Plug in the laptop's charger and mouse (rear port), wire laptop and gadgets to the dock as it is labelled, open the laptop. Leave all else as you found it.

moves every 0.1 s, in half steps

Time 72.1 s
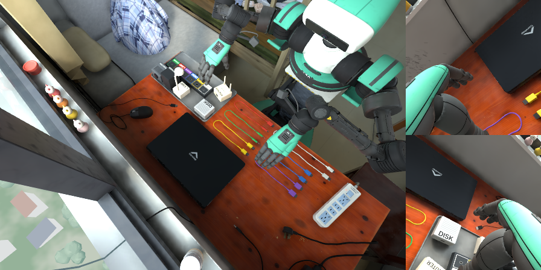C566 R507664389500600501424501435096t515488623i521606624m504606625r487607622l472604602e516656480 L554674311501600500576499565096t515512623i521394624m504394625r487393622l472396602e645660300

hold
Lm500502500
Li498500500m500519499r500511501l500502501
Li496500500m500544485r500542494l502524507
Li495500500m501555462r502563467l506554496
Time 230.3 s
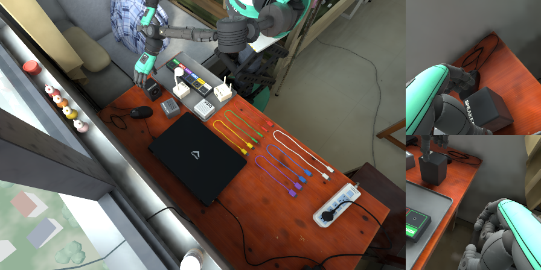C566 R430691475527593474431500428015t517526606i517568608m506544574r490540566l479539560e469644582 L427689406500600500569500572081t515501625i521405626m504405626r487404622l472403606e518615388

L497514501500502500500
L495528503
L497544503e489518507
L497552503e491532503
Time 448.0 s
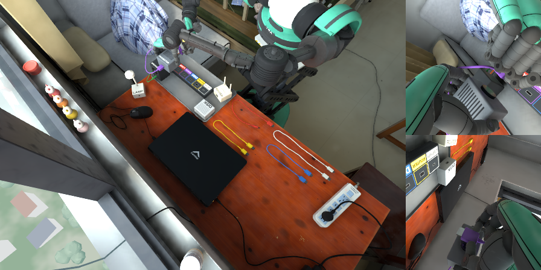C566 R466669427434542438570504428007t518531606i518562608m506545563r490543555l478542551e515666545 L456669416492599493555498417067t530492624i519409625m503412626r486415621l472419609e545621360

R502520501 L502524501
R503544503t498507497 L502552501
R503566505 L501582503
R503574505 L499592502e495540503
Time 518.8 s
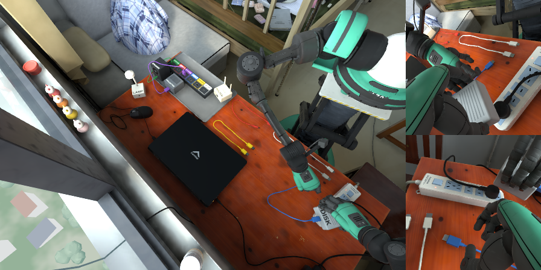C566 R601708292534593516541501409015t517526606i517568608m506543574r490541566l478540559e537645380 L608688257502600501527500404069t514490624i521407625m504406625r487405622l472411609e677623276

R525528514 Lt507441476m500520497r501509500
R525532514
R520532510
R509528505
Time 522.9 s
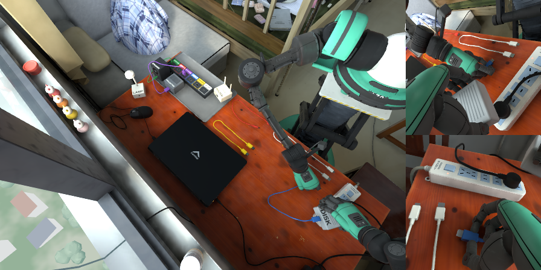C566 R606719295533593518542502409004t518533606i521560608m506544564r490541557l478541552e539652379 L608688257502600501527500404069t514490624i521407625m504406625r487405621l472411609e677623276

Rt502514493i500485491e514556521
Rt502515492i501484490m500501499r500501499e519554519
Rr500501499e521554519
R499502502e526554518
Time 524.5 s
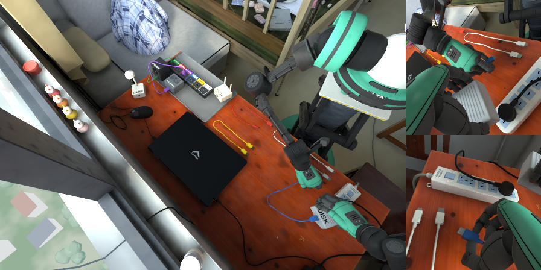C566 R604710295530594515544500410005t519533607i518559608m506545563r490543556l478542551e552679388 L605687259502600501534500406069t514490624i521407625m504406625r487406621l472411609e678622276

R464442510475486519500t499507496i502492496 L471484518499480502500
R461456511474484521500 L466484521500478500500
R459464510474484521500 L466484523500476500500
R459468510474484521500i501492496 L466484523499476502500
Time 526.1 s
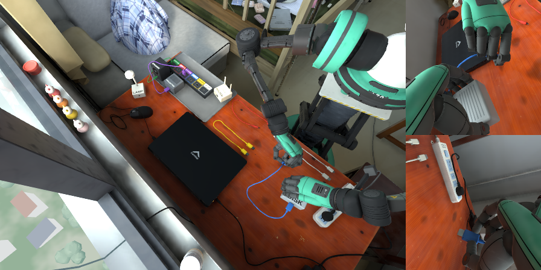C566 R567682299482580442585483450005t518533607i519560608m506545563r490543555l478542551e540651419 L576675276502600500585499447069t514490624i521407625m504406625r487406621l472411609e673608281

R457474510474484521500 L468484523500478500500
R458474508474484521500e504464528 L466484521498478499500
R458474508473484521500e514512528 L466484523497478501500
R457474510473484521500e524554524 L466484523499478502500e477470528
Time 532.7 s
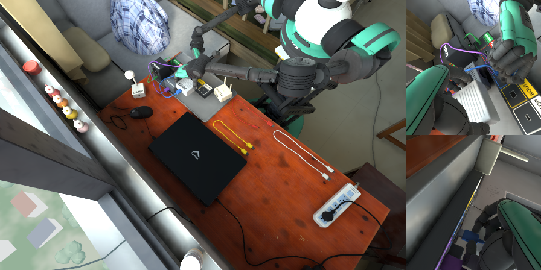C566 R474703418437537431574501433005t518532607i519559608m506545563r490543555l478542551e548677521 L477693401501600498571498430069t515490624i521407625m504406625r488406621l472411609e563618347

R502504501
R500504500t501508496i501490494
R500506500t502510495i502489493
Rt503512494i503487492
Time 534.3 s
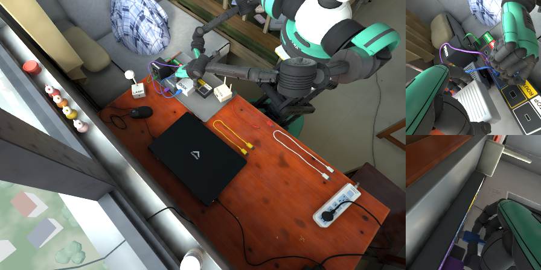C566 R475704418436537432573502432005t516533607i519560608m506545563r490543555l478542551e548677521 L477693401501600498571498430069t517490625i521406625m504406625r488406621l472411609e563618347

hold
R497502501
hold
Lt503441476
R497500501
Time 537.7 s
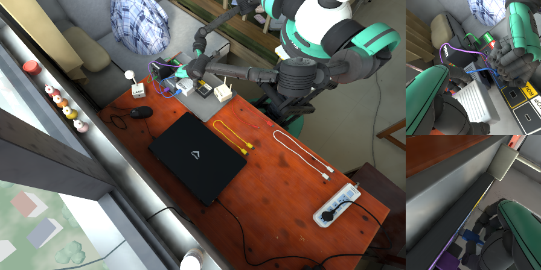C566 R475704418432529433573518434005t519532607i518559608m506545563r490543555l478542551e549677522 L477693401501600498571498430069t515490624i521407625m504406625r488406621l472411609e563618347

R501504503500496500500t500508496i502492495
R499504502500496500500t500510495i502490494
R500504500500500500500t501511494i503488493
R500504500500506500500t501513493i502487492e500494506
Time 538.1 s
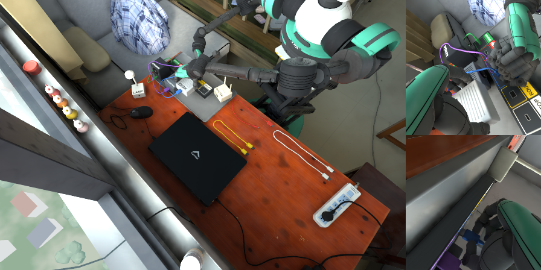C566 R475704418433529431574518435005t518533607i519559608m506545563r490543555l478542551e549678521 L477693401501600498571498430069t515490624i521407625m504406625r488406621l472411609e563618347

R500504500500508500500t501514492i502485491e502494507
R498506499t502516492i502484490
hold
R499506502501498498500
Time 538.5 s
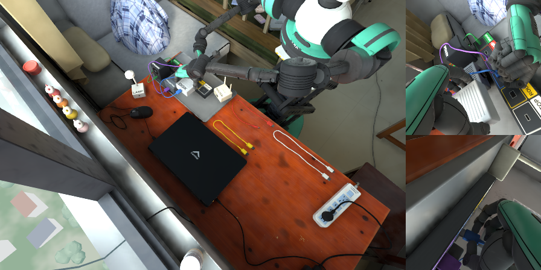C566 R475704418431529434572518433005t517533607i520559608m506545563r490543555l478542551e549677522 L477693401501600498571498430069t515490624i521407625m504406625r488406621l472411609e563618347

hold
R499504502500498500500
hold
hold
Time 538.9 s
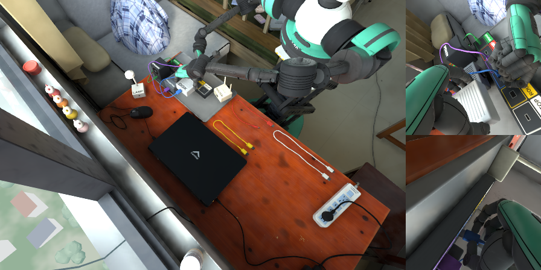C566 R475704418432529433573517434005t517533607i520559608m506545563r490543555l478542551e549677522 L477693401501600498571498430069t515490624i521407625m504406625r488406621l472411609e563618347

hold
hold
R497504501502500501500t504523486i503478485r500500501
R497504501505500504500t505529479i505474478
R497504501506500506500i505473478
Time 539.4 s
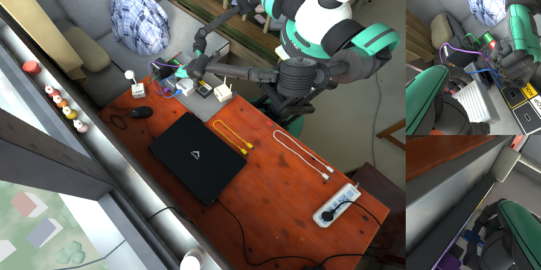C566 R475704418432529433573520434004t517533607i519559607m506545563r490543556l478542551e549676522 L477693401501600498571498430069t515490624i521407625m504406625r488406621l472411609e563618347

R497504501506498506500t505530478i506472477
R497504501505498506500
R497504501505496506500i507472477
R497506503505496504500
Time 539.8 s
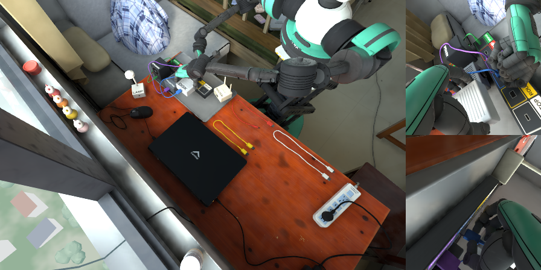C566 R475704418432529433573524436004t517534607i518560608m506545563r490543556l478542551e548675522 L477693401501600498571498430069t515490624i521407625m504406625r488406621l472411609e563618347

R497506503503496503500
hold
R497508501500504500500 Lt502441476m501520498
R497508501501508498500
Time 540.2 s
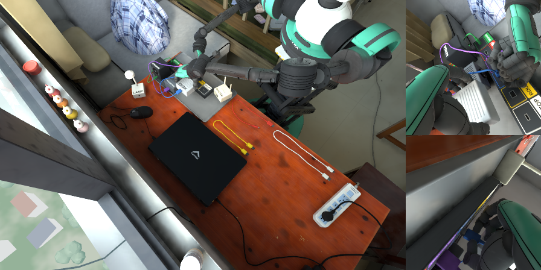C566 R475704418431529433573526436004t517534607i518560608m506545563r490543556l478542551e548675522 L477693401501600498571498430069t514490624i521407625m504406625r488406621l472411609e563618347

R497508501502508501500
hold
R497508503500498500500
R497508503500494500500
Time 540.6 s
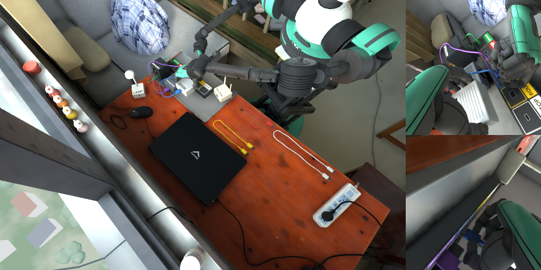C566 R475704418431529434572526436004t517534607i518560608m506545563r490543556l478542551e548675523 L477693401501600498571498430069t512490624i521407625m504406625r488405621l472411609e563618347

Lt506441476
R500500500500502500500
hold
hold
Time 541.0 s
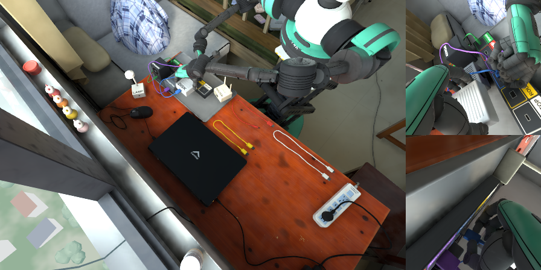C566 R475704418431529434572526436004t517534607i518560608m506545563r490543556l478542551e548675523 L477693401501600498571498430069t513490624i521407625m504406625r488405621l472411609e563618347

hold
Lt507441476
hold
R500494500501502498500 L499498497
R503478499500504492500 L497498489
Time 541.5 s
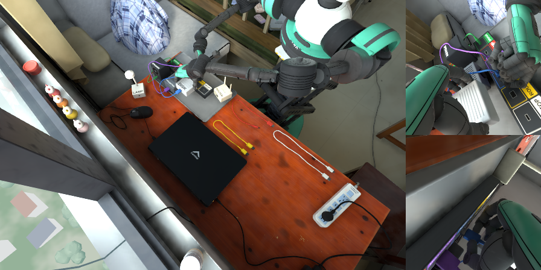C566 R475704418431529434572526436003t518534607i518560608m506545563r490543556l478542551e548675523 L477693401501600498571498430069t514490624i521407625m504406625r488405621l472411609e563618347

R505468497500508485500t504526481i507473480r499501499 L494498479
R511470493501514477500t503523485i505476483m500501498r499501498l500501499 L495498475
R513480492501518471500t503519488i505479487l500501498 L495498475
R513488492501520469500t502515491i504483490 L493498475t507441476
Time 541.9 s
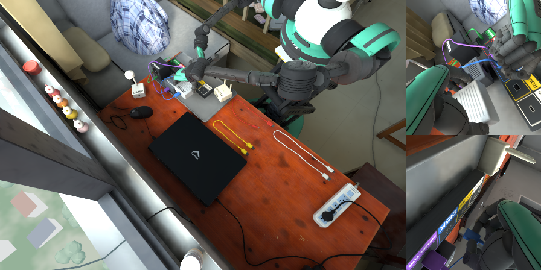C566 R476699417430541441569515429004t518534607i518560608m506546561r489544555l478543550e544669526 L476693396501600498571498430069t514490624i521407625m504406625r488405621l472411609e563619345

R513492492502520467500t501514492i503484491l500499500 L493498475
R513494492502518467500 L494498477
R513494492502518467500m500500501r500500501l501499501 L494496477
R513494493502520467500 L493496477
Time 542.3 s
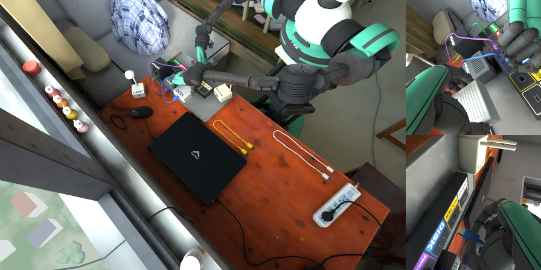C566 R479699416434556450562503422005t519533607i519559608m506546561r489544554l477542550e540664526 L474693392501600498571498430069t515490624i521407625m504406625r488406621l472411609e564621343

R513494493502520467500 L494496479
R511496491502520467500 L499498489
R511496491504520468500 L501498496
R511498491502518467500
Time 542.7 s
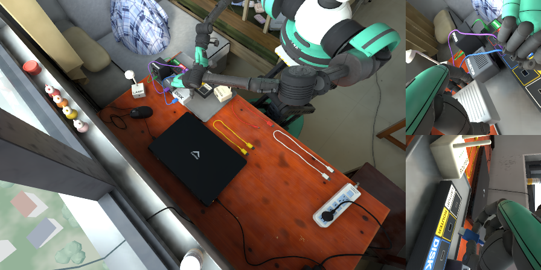C566 R482699414444574462547491412005t518533607i520559608m506546562r490543555l478542550e537662525 L474693389501600498571498430069t515490624i521407625m504406625r488406621l472411609e564622343

R511500493502518467500
R511502493502520467500
R511502493502520467500
R511504493502520467500
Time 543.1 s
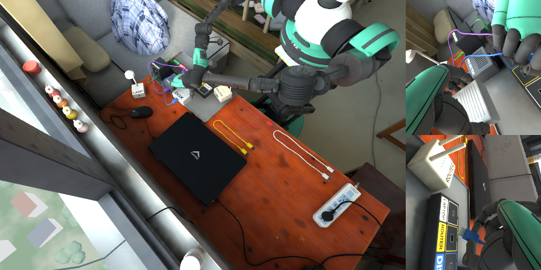C566 R484699413457585469534483407005t518533607i520559608m506546562r490543555l478542550e534664522 L474693389501600498571498430069t515490624i521407625m504406625r488406621l472411609e564622342

R511506493502520467500
R511508491502518467500
R511510493502518467500
R511512493504520468500
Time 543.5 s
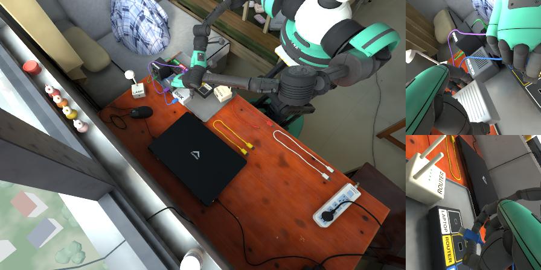C566 R487702412478595476513479403005t518533607i520559608m506546562r490543555l478542550e533667519 L474693389501600498571498430069t515490624i521407625m504406625r488406621l472411609e564622343

R511512493504520468500
R511512493502520467500
R508512494501520469500
R508512494501518469500
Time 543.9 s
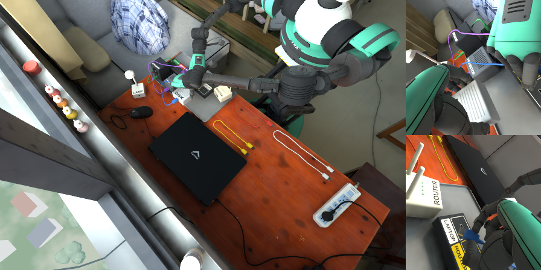C566 R490705410497598481494481402005t518533607i520559608m506546562r490543555l478542550e532670515 L474693388501600498571498430069t516490624i521407625m504406625r488406621l472411609e564622342

R508512494502518467500
R510512495502520467500
R508512494503518471500
R508510496503514478500
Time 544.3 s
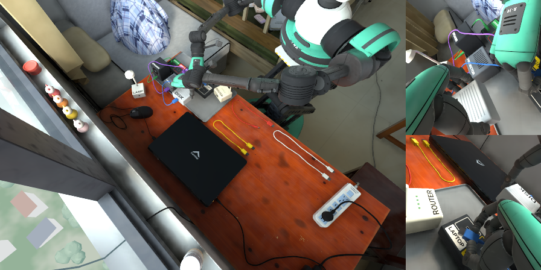C566 R492708409518597482477486404005t518533607i520559608m506546562r490543555l478542550e531672513 L474693389501600498571498430069t516490624i521407625m504406625r488406621l472411609e564622343

R505506497501510484500
hold
hold
hold
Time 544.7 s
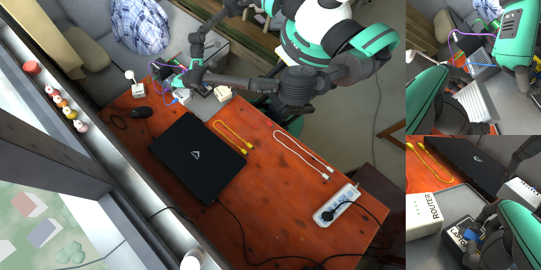C566 R493708409524595481472488405005t518533607i520559608m506546562r490543555l478542550e531673512 L474693389501600498571498430069t516490624i521407625m504406625r488406621l472411609e564622343

hold
hold
R502502501
R502508501
R500510500
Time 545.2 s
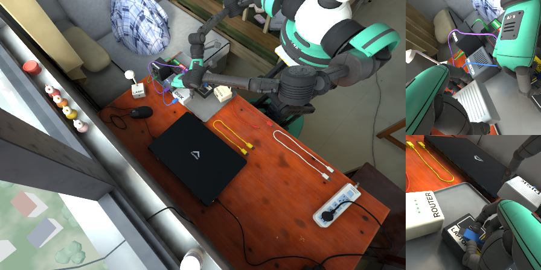C566 R493709409524595481472488405005t518533607i520559608m506546562r490543555l478542550e531673512 L474693389501600498571498430069t516490624i521407625m504406625r488406621l472411609e564622343

R500508500
R500506500t503515492m500499501l500500501
R502506501
R500498500t503517490i502483489
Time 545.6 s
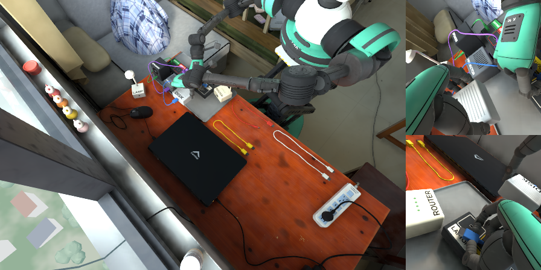C566 R493710409524595481472488405004t518533607i520559608m506545562r490544556l478542551e532674512 L474693389501600498571498430069t516490624i521407625m504406625r488406621l472411609e564622343

R502498501t503520489i503481487
hold
hold
Ri504481488
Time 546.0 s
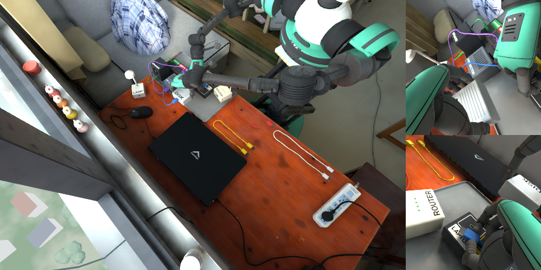C566 R493710409524595481472488405004t519533607i518559608m506545563r490544556l478542551e532674512 L474693389501600498571498430069t516490624i521407625m504406625r488406621l472411609e564622343

hold
Rt502518489i504482488
Rt501515492i503485491l501500500
hold
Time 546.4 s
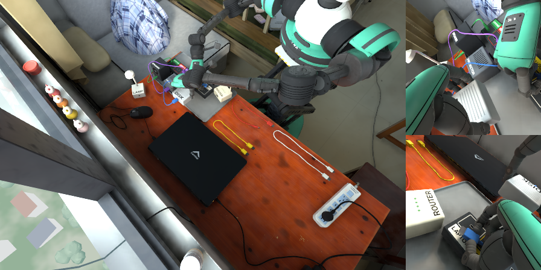C566 R493710409524595481472488405004t519533607i518559608m506545563r490544556l478542551e532674512 L474693389501600498571498430069t516490624i521407625m504406625r488406621l472411609e564622343

hold
hold
hold
Rt501513493i503486492
Rt500506497i501493497
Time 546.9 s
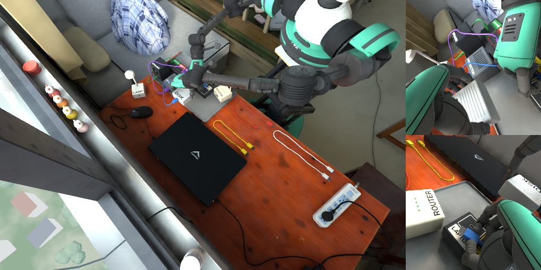C566 R493710409524595481472488405004t519533607i518559608m506545563r490544556l478542551e532674512 L474693389501600498571498430069t516490624i521407625m504406625r488406621l472411609e564622343

Rt500499500i501500500
Ri500501500
Rt500499500i500502500
Rt500498500i499502499
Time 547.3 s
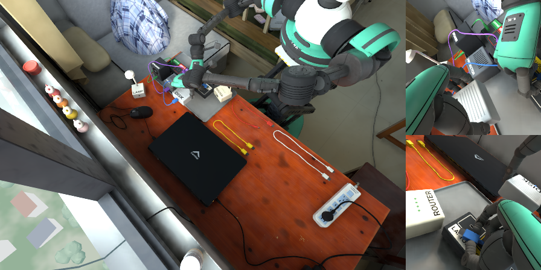C566 R493710409524595481472488405006t519532607i518561608m506545563r490544556l478542551e532674512 L474693389501600498571498430069t516490624i521407625m504406625r488406621l472411609e564622343

Rt500496500i499503499
Rt500496500
Ri500502500
Rt500498500
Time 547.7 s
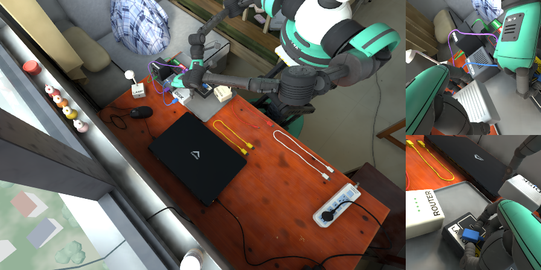C566 R493710409524595481472488405012t519528607i518564608m506545563r490544556l478542551e532674512 L474693389501600498571498430069t516490624i521407625m504406625r488406621l472411609e564622343

hold
hold
hold
R500500500504502495500
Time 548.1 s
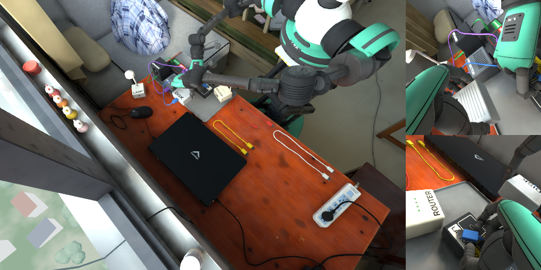C566 R493710409524595481472488405013t519527607i518565608m506545563r490544556l478542551e532674512 L474693389501600498571498430069t516490624i521407625m504406625r488406621l472411609e564622343

R497500501509504490500
R495500503512506487500
R495500503512506487500t500501500m500499502r500499502l500499501
R497500503509504490500t499502500m500499506r500499504l500498504
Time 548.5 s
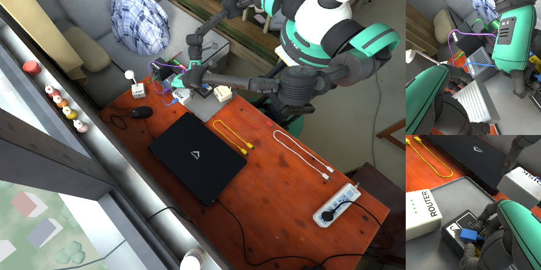C566 R493711410531594488468498405013t519527607i518565608m506544563r490543556l478542551e529674509 L474693389501600498571498430069t516490624i521407625m504406625r488406621l472411609e564622343

Rm500500507r500499505l501497504
R500500500t499501500m500500506r501497504l501499505
Rt499500500m500500506r500498504
Rt499500500r500499504l500500503
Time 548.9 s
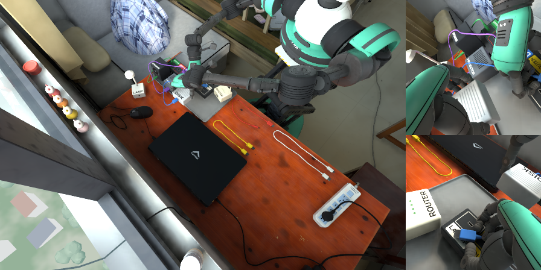C566 R492711410533594489467501405011t518529607i518565608m506544570r490541561l479539556e528674508 L474693389501600498571498430069t516490624i521407625m504406625r488406621l472411609e564622343

hold
Rm500500501r500500502l500500502
Rr500500502
Rl501500501
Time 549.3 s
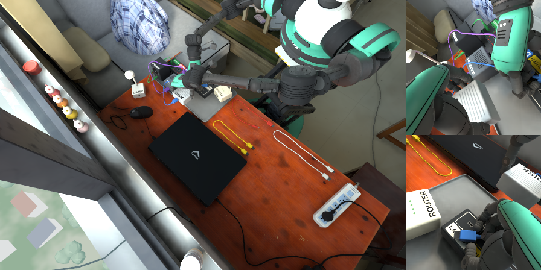C566 R492711410533594489467501405011t518529607i518565608m506544574r490540565l478539559e528674508 L474693389501600498571498430069t516490624i521407625m504406625r488406621l472411609e564622343

hold
hold
hold
R500498500500498500500
R501498498500486500500
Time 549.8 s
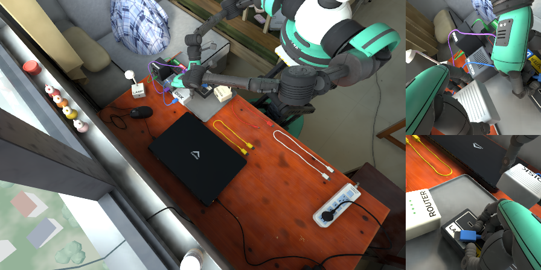C566 R492711410533594489468501405011t518529607i518565608m506544574r490540566l479539559e528674508 L474693389501600498571498430069t516490624i521407625m504406625r488406621l472411609e564622343

R501500496500476500500
R501500496498470499500
R501498496498468499500
R499498497500468500500
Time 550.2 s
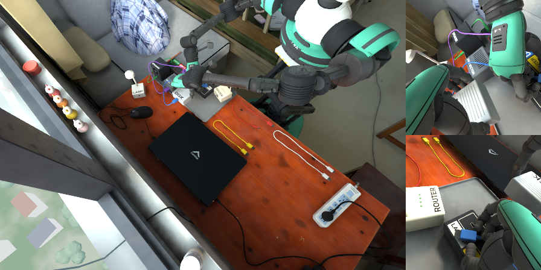C566 R492711409534594496488500401011t518529607i518565608m506544574r490540566l479539559e525674503 L474693388501600498571498430069t516490624i521407625m504406625r488406621l472411609e564622343

R501500498500472500500
R501500498500484500500
hold
hold
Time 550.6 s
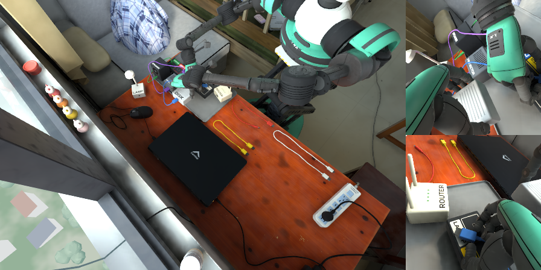C566 R492711409535594500501500400011t518529607i518565608m506544574r490540566l479539559e523675499 L474693389501600498571498430069t516490624i521407625m504406625r488406621l472411609e564622343

R500498500500498500500t500501500
R501500498500492500500t500505500i500495500
R499500496500486500500
R499500497500488500500t500504500i501495500
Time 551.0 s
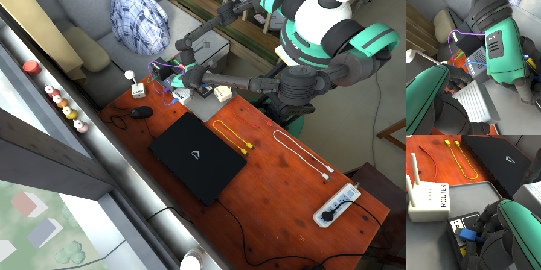C566 R492711409535594502506500400006t518531607i518561608m506544574r490540566l479539559e522675497 L474693389501600498571498430069t516490624i521407625m504406625r488406621l472411609e564622343

Rt500501500i500499500
Rt500504497i501494497m500500499r500500499l500500499
Rt501511494i502488493m500500497r500500497l500500497
Rt502517491i504483490
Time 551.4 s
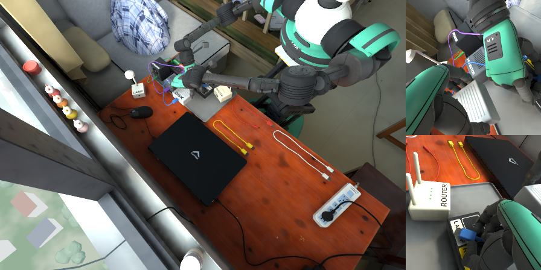C566 R492711409535594503508500400004t518533606i518560607m506544573r490540565l479539558e522675496 L474693389501600498571498430069t516490624i521407625m504406625r488406621l472411609e564622343

Rt501514493i503486492m500500497r500500497
Rt501510495i502490495m500500497r500500497l501501498
R502498501t500507497i501493497m500500497l501501498
Rm500500497r500500497l501501498
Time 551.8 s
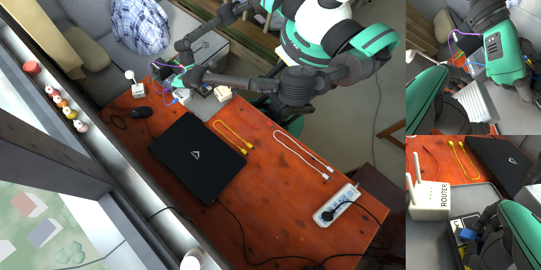C566 R492711409535594503508500400003t518533606i518559607m507544569r490540561l479540555e522675496 L474693389501600498571498430069t516490624i521407625m504406625r488406621l472411609e564622343

Rm500500497l500500498
R500496500m500500497r500501497l500500498
R500478500498498506500
R497460501496496511500m500501497r500501498l500501498
